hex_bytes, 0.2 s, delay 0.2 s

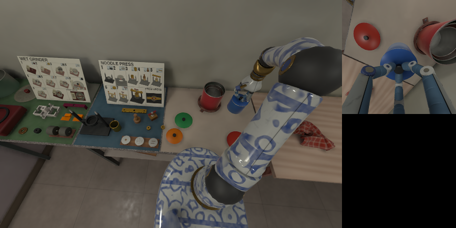R 393 576 467, 0 100 -1, 8 1 100, 15, tips 0 -16 145, 14 7 145, -13 7 146. Base. Head 5 58. Camera 795, 0 85 53, 100 0 0

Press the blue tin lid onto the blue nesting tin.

9259907138027FE82BE51800800800800800800800800800800800800800800
